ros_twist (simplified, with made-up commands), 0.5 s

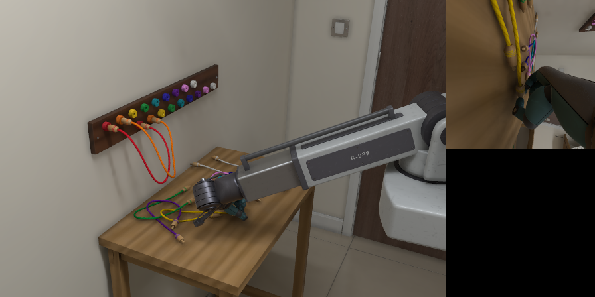R 522 30 9, -60 -41 -69, 52 -85 6, 0, tips 17 37 104, 19 56 103, 7 34 82, -8 31 74, -17 30 65. Base. Camera 110 1177 784, 36 -84 -42, -92 -40 1

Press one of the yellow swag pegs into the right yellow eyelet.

twist: {linear: {x: 0.021, y: 0.040, z: 0.039}, angular: {x: 0.56, y: -0.52, z: 0.00}}
gripper: {position: 0.013}
thumb: {thumb_x: 0.000, thumb_y: -0.025, thumb_z: 0.001}
index: {index_x: -0.004, index_y: 0.029, index_z: 0.006}
middle: {middle_x: 0.000, middle_y: 0.003, middle_z: 0.009}
ring: {ring_x: 0.000, ring_y: 0.003, ring_z: 0.007}
little: {little_x: -0.002, little_y: 0.002, little_z: 0.005}
cmd_vel: {linear: {x: 0.000, y: 0.000}, angular: {z: 0.000}}
